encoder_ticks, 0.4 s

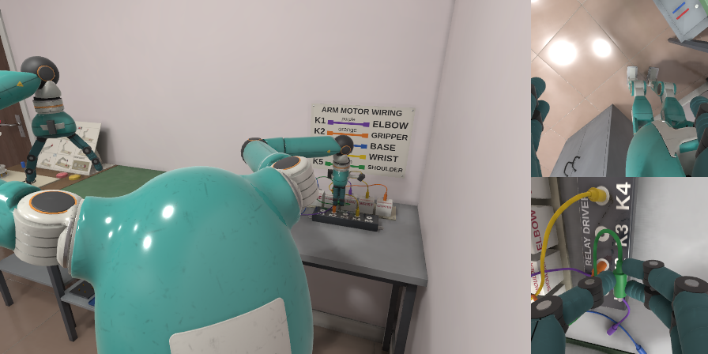R joints 99 23 107 107 -75 -86 111, 336 -604 928, 16 -14 -98, -74 63 -22, 5, tips 0 -11 144, 12 10 146, -12 11 146. L joints 115 83 -61 112 -58 109 -27, 366 244 1180, 0 0 -100, 0 -100 0, 126, tips 0 75 145, 12 -74 147, -12 -74 147. Torso joints 461. Base. Camera -541 104 1453, 85 -39 -36, -42 -91 -1
3175,2306,3268,3263,1195,1068,3309,5,0,-11,144,12,10,146,-12,11,146,3355,2987,1357,3327,1384,3288,1746,126,0,75,145,12,-74,147,-12,-74,147,461,0,0,2048

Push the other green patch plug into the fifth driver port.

3173,2308,3272,3265,1200,1072,3323,0,0,12,132,12,-8,138,-12,-8,138,3355,2986,1356,3327,1384,3288,1746,126,0,75,145,12,-74,147,-12,-74,147,461,0,0,2048
